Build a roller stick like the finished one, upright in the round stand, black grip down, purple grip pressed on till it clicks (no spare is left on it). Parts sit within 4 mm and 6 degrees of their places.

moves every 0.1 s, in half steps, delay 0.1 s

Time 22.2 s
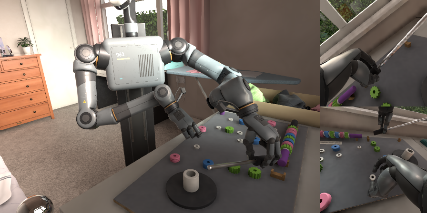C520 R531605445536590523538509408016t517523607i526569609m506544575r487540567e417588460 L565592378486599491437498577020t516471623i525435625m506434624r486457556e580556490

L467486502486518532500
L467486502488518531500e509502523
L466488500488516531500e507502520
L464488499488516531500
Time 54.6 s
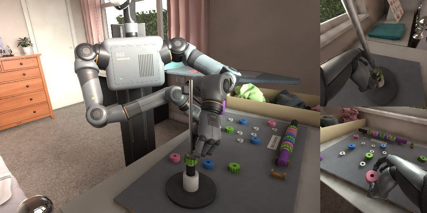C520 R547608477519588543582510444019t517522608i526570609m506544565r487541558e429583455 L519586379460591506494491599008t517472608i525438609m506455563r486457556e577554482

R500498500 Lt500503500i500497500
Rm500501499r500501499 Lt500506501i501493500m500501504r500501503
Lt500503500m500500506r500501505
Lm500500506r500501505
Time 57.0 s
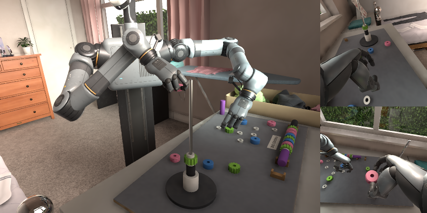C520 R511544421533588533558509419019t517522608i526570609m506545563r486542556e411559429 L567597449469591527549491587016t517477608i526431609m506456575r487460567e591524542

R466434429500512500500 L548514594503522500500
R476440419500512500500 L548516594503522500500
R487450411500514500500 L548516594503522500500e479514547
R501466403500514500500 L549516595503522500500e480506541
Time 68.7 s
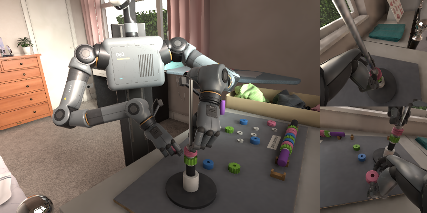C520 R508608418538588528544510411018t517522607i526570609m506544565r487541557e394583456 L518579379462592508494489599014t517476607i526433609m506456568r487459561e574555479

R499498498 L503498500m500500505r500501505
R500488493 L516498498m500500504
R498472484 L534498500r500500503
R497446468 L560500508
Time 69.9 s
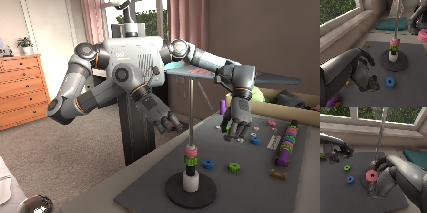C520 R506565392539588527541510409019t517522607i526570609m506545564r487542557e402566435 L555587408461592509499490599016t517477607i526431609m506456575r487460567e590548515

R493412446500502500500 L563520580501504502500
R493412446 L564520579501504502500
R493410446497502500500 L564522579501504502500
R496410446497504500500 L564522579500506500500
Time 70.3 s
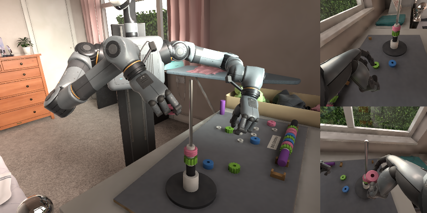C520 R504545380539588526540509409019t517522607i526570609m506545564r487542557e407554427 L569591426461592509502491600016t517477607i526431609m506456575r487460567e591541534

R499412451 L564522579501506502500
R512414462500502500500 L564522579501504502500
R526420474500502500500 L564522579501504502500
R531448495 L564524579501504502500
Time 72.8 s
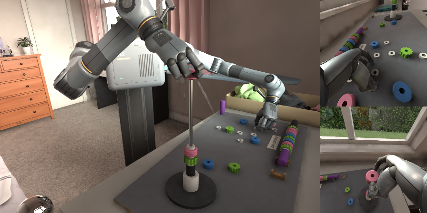C520 R518527379540588527538510408019t516522608i526570609m506545564r486543557e422538421 L613618474459590512512492599015t517476607i526432609m506456575r487460567e580551555

R498510501 L500504500502498499500
R498516501 L501500502502496499500t500497500i500505500
R500524500 L501500502499496498500i499504500
R500542500 Lt500499500i499504500
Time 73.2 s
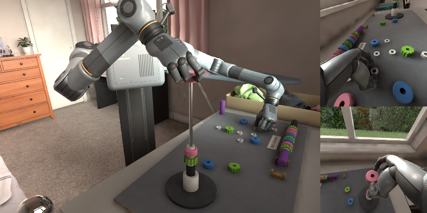C520 R518531379540588527538510408019t516522608i526570609m506545564r486543557e422540421 L613618474460591512510491599008t517472608i525437609m506456575r487460567e579552555

R498560501 L498498501500496500500t500502500i500501500
R498582501 Lt501500499i500501499m500500499r500500499
R500598500 L500500500500496500500t501498499i500502499m500500497r500500497
R500604500e475550520 Lt501496499i500504499
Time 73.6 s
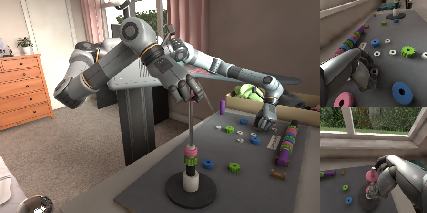C520 R518548379540588527538510408019t516522608i526570609m506545564r486543557e418550425 L613618474459591511507491599008t518472607i525439608m506456574r487460566e579551556

R498604501 L500498500500498500500m500500497r500500497
R498604501 L498490501i500504498m500500497r500500497
R501600502 L500478500t500497499m500500497r500500497
R500574503 L499462498t500498499i500503498m500500497r500500497
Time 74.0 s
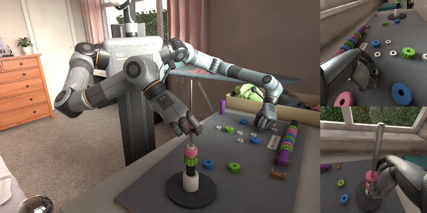C520 R518571379540588527538511408019t516522608i526570609m506545564r486543557e414560430 L613616474459591510506492599007t518472608i525439609m506456570r487459562e579551557

R498542501t501504499i499494498 L500454500m500500497
R498518501t500501500i500498500 L500466500i500503499r500499498
R500504500500498500500t500499500i500501500
Rt500498500i500501500
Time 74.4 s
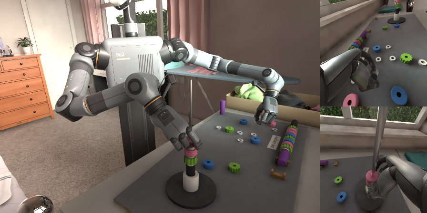C520 R518577379540587527539510409020t516521608i526571609m506545564r486543557e413563431 L613609474460591510506491599007t518472608i525439609m506456567r487459559e579548559

Rt500498500i500502500
Rt500497500i500502500
Rt500494500i500506500m500500502r500499501
Rt501495500m500499506r500499505
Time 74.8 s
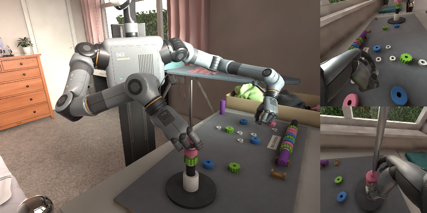C520 R518576379540587527539511409027t516517608i527576609m506545564r486542557e413563431 L613609474459591510506491599007t518472608i525439609m506456567r487459559e579548558

Rm500500506r500497507
R497500500m500500506r500498507 L497498500
R487500492m500500506r500499505 L490490490e502490503
R470498482r500500503 L479480478500498500500e504486502
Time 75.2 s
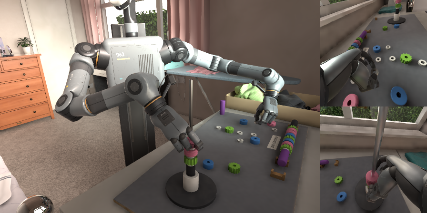C520 R517576378540588527539511409030t517515608i527578609m506544571r487540564e413563431 L612608473459591510506492599007t518472608i525439609m506456567r487459559e579548559

R443496469r500500502 L460464458
R421496463 L445450441500498500500
R407500463498500501500m500500501 L439442433
R402502467495500504500 L437440430500498500500
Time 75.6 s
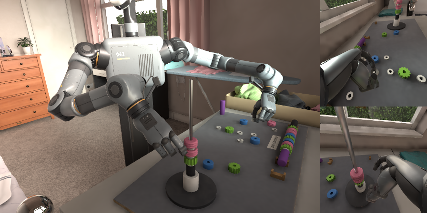C520 R501576371540588527539510409029t517515608i527578609m506544574r487540566e403562432 L602599462459591510505491599007t518472608i525439609m506456567r487459559e581544558

R402504470496500505500 L437440430498496501500e519476482
R402504470498502504500e438490513 L436442432
R403504471498502504500 L436442432500498500500t500497499i500504498
R410502474498500504500 L437440430499496498500t500498499i500503498
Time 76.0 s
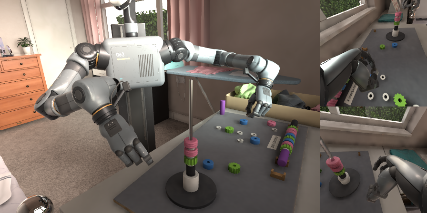C520 R477577364537590524538509408029t517515608i527578609m506544575r487540566e389561436 L586584445459591509502491600007t517472608i525439609m506456567r487459559e585538552

R432502480498500504500 L437442430
R457502489 L438442431498498501500
R481502494 L438442431498498501500t501497498i500504498m500499499
L438442431498498501500t501496498i500505498m500499498r500499498e521444443
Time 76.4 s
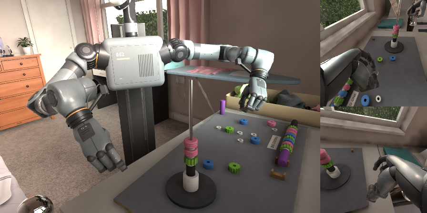C520 R469577361536590523538508408029t517515608i527578609m506544575r487540566e384560438 L571571429459591508501491600007t517472608i525439609m506456566r487458559e591530541

L438442431498498501500t501495498
L440444434498496501500t500494498i499506497m500500498
L443444435i499507497e510496431
L442442433498496501500t501493497i500508496r500500499e509532424
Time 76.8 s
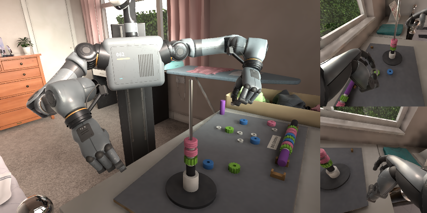C520 R469577361536590523538508408029t517515608i527578609m506544575r487540566e384560437 L560560417459591508499491600007t517471608i525439609m506455564r486458557e594521527

L438442431i499507497m500500499e504538413
L438442431
L435440431497498500500
L435440431497496500500t501496498i500505498
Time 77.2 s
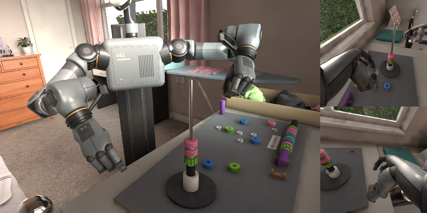C520 R469577361536591523538508408029t517515608i527578609m506544575r487540566e384560437 L546547401458591507498491600007t517471608i525439609m506455564r486458557e593528506

L435440431t501495498
L435440431500498500500t501496499m500500501r500500501
L438442431500496500500
L440444434t501496498
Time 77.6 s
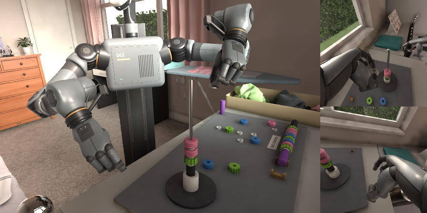C520 R469577361536591523538508408029t517515608i527578609m506544575r487540566e384560437 L532535386458591507495491599007t517472608i525440609m506455564r486458557e586528483

L452454451t501495498i500506497
L468470469497498500500t501494497
L484484484m500500499r500500499
L496494495t501496498i500504498
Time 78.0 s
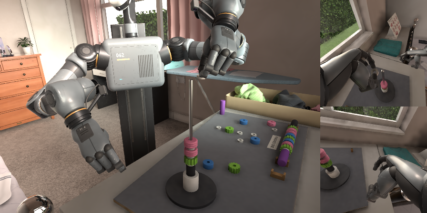C520 R469577361536590523538508408029t517515608i527578609m506544575r487540566e384560437 L524527378459591506494491599007t517472608i525440609m506455564r486458557e580525472

Lm500500501r500500501
hold
Lm500500502
hold
hold
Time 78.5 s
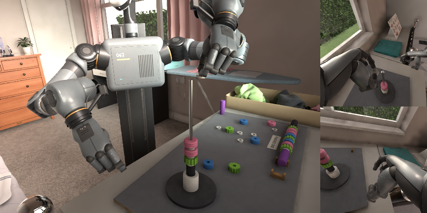C520 R469577361536590523538508408029t517515608i527578609m506544575r487540566e384560437 L524527378458591505494492599007t518472608i525439609m506455566r487458558e580525473

L488496501500500497500
L475494503501500494500
L471494504501500492500
L475498503501500492500
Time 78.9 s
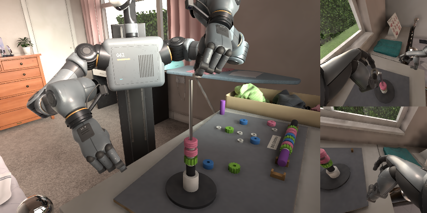C520 R469577361536590523538508408029t517515608i527578609m506544575r487540566e384560437 L520527378463593506494491599007t518472608i525439609m506455566r487458558e578523470

L484502504
L492506503
L498510501
L500512500
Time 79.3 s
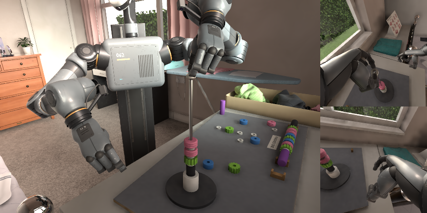C520 R469577361536590523538508408029t517515608i527578609m506544575r487540566e384560437 L518528379463593506494491599007t518472608i525439609m506455566r487458558e578524470

L500516500
L498524501
L500538500
L500554500
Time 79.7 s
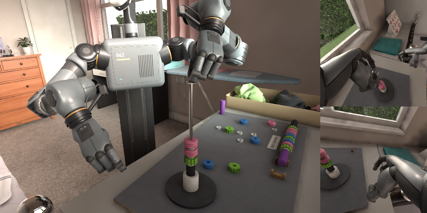C520 R469577361536590523538508408029t517515608i527578609m506544575r487540566e384560437 L518533379464593506494491599007t518472608i525439609m506455566r487458558e578526471

L500572500499500498500e510524517
L500586500
L501594502
L501596502
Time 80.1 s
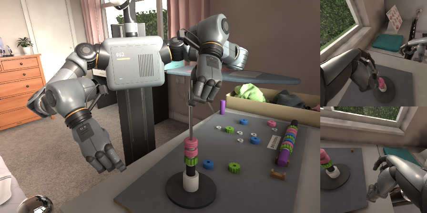C520 R469577361536590523538508408029t517515608i527578609m506544575r487540566e384560438 L518554379464593506494491599007t518472608i525439609m506455566r487458558e580533475

L500592500
L498588501
L498566501
L500540500t500497499i500503498m500500501r500501501
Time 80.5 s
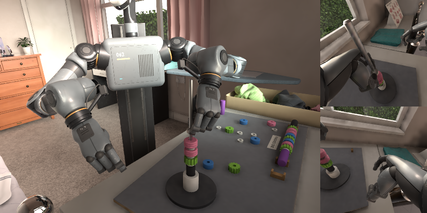C520 R469577361536590523538508408029t517515608i527578609m506544575r487540566e384560437 L518570379464593506494491599007t518472608i525439609m506455566r487458558e580542478

L501516502500498500500t500499500i500501500r500500501
Lt500501500i500499500m500500499r500499500
L500498500500496500500t500502500i500498500m500500499r500499499
L502498499t500503500i500497500
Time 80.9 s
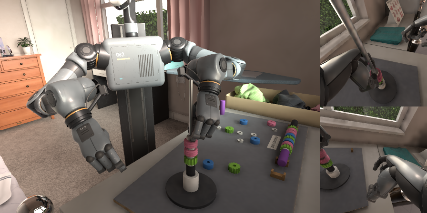C520 R469577361536590523538508408029t517515608i527578609m506544575r487540566e384560437 L518572379464593505492491599008t517472608i525439609m506455565r486457559e580543478

L516498498t500505500i501493500m500501503r500501502
L539496496t500502500i500496500m500500505r500501504
L570498499500498500500t500506500i501492500m500501507r500501505
L597502504500496500500t500510501i501489500m500500506r500501505e528480539
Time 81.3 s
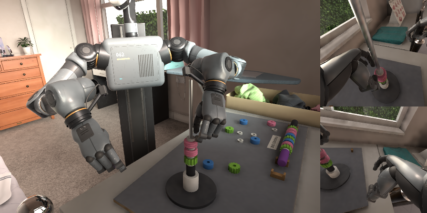C520 R469577361536590523538508408029t517515608i527578609m506544575r487540566e384560438 L527571378464593505491491599015t517476608i526433609m506456570r487458562e582541481

L608506513500494503500t500509500i501489499r500501504
L608510520500492503500m500500503r500501503
L608514526500492503500i500497500r500501502
L608514526500492503500
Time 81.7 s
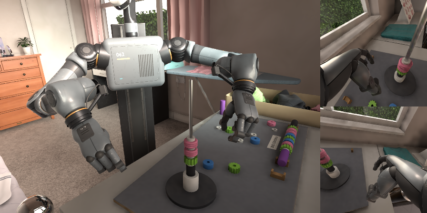C520 R469577361536590523538508408029t517515608i527578609m506544575r487540566e384560438 L551574382462592502486492599029t517485608i527422609m506456575r487460566e589538493

L608514526500492503500
L607516529500492503500
L601522541500492503500
L592526552500490503500
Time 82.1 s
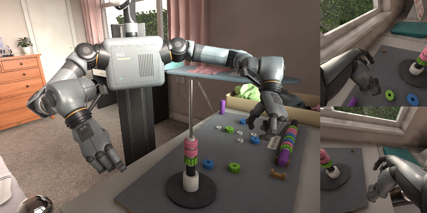C520 R469577361536590523538508408029t517515608i527578609m506544575r487540566e384560438 L576578390459591499479492597029t517485608i527422609m506456575r487460566e592535504

L576532568500490503500e514470567
L560538583500490503500
L542540593500492503500
L529542598501492504500
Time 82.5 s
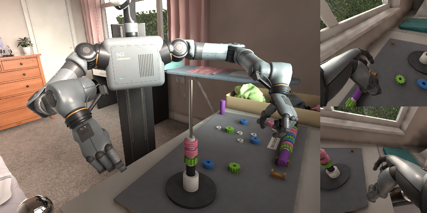C520 R469577361536590523538508408029t517515608i527578609m506544575r487540566e384560438 L588586406457590495473492596029t517485608i527422609m506456575r487460566e594527521

L522544600502492503500
L518546600501492502500
L516544594500494503500
L515542590501494504500
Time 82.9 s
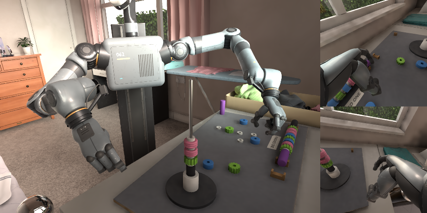C520 R469577361536590523538508408029t517515608i527578609m506544575r487540566e384560437 L593597430456589492467492594029t517485608i527422609m506456575r487460566e591507531

L515542590501494504500e479426488
L518540590501494504500e485456496
L517530574500494503500e491480509
L510522552501496502500e497494512
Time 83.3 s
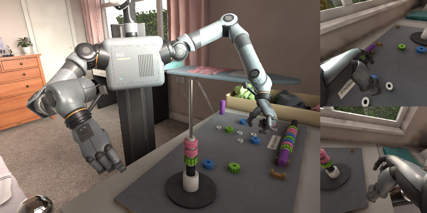C520 R469578361536590523538509408029t517515608i527578609m506544575r487540566e384560438 L596604446455589490462491592029t517485608i527422609m506456575r487460566e588496530

L505512531501498502500e499502513
L502506516
hold
hold
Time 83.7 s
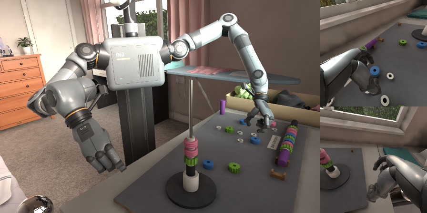C520 R469577361536590523538508408029t517515608i527578609m506544575r487540566e384560438 L597606450454588490461491592029t517485608i527422609m506456575r487460566e588496532

hold
hold
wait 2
Le501506509
hold
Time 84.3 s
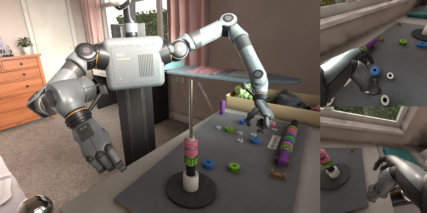C520 R469577361536590523538508408029t517515608i527578609m506544575r487540566e384560438 L597606450454588490461490592029t517485608i527422609m506456575r487460566e588497533

hold
Le500506510
hold
L499498498
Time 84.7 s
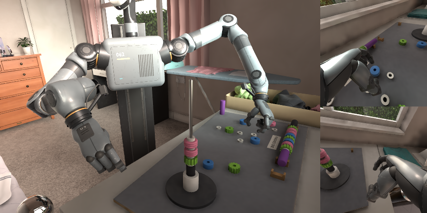C520 R469578361536590523538508408029t517515608i527578609m506544575r487540566e384560437 L597606450454588490461491592029t517485608i527422609m506456575r487460566e588498534

Le500506507
hold
Le500506510
hold
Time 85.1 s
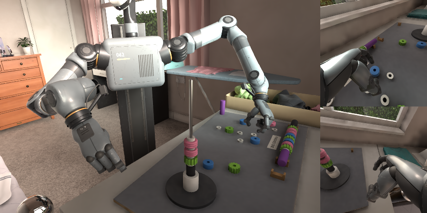C520 R469577361536590523538508408029t517515608i527578609m506544575r487540566e384560437 L597606450454588490461490592029t517485608i527422609m506456575r487460566e588499536

Le500508510
hold
Le500508510
hold
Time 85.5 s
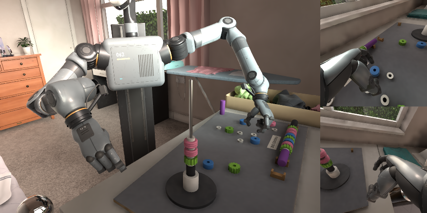C520 R469577361536590523538508408029t517515608i527578609m506544575r487540566e384560438 L597606450454588490461490592029t517485608i527422609m506456575r487460566e588500538

Le498510511
hold
L500500500e499516513
Le497518520
